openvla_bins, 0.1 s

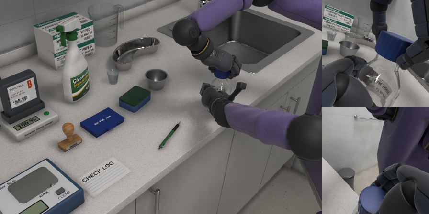R 185 -108 1140, 13 45 88, 94 24 -25, 38, tips 16 12 106, 26 66 107, 7 66 107. L 190 -39 1194, 51 -2 86, 80 38 -46, 58, tips 18 -7 106, 26 -81 107, 7 -81 107. Camera 735, 5 -80 -60

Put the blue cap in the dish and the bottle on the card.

128 128 128 128 128 128 72 129 130 127 128 126 127 128 127 128 128 128 128 128 128 128 135 128 128 128 128 128 128 128 128 128
